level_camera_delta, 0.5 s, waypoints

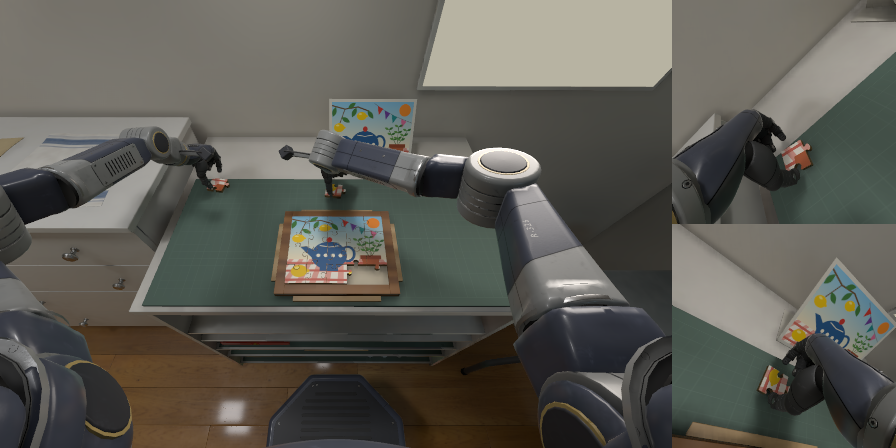R -12 556 551, 0 100 2, 15 -2 99, 32, tips 15 14 124, 15 79 126, 7 43 75, -10 40 66, -22 39 59. L -356 557 573, 1 100 2, -16 3 -99, 32, tips 15 -14 125, 15 -79 125, 6 -43 74, -10 -40 66, -22 -39 59. Base. Head 0 54. Camera 605, 0 81 58, 100 0 0

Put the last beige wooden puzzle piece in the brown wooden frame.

R502525499501500500499t500500500m500500499r500500500l501500499 L500500500500500500501t500500499i500500500m500500500r500500500l500500500 B500500500
